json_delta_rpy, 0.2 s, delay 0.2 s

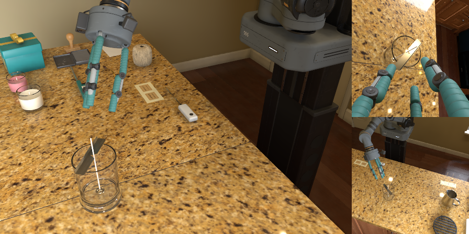R 664 157 207, 41 53 -74, 44 60 67, 54. Camera 769 792 598, -34 -75 -57, -91 42 0

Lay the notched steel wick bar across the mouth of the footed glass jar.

{"arm": {"position": {"x": -14.4, "y": -18.1, "z": 14.3}, "rotation": {"roll": 0.1, "pitch": 0.1, "yaw": 0.3}, "grip": 0.87}}
